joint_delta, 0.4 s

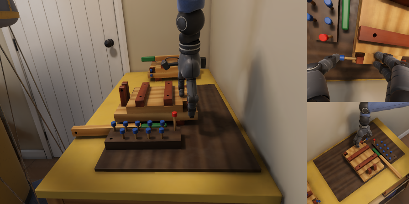R joints 72 48 -93 82 -65 -2 42, 812 -357 107, 3 18 -98, 16 97 18, 99, tips 0 -63 177, 15 58 178, -15 57 178. Torso joints 923. Base. Camera 605 -980 394, 12 91 -40, 98 -17 -8

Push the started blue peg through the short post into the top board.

R497496499497504499490485t500500500i500485500m500485500 B500500500
